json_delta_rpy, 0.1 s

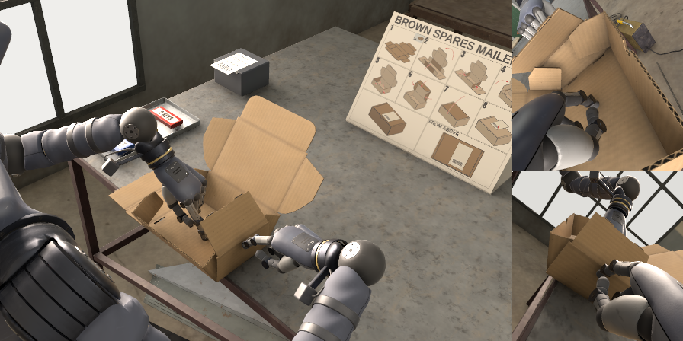R 475 -172 759, 0 41 -91, 0 91 41, 0, tips 32 78 94, 29 111 120, 5 40 64, -10 38 58, -22 38 54. L 456 64 734, 10 -1 -99, -15 99 -2, 0, tips 32 -78 95, 29 -110 121, 6 -40 64, -10 -37 59, -22 -38 54. Base. Camera -80 -682 1565, 56 56 -61, 72 -70 1

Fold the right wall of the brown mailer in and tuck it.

{"right": {"position": {"x": 0.5, "y": -0.7, "z": 5.0}, "rotation": {"roll": -0.4, "pitch": 0.0, "yaw": 0.0}, "index": {"index_x": -0.3, "index_y": -1.1, "index_z": 0.8}}}
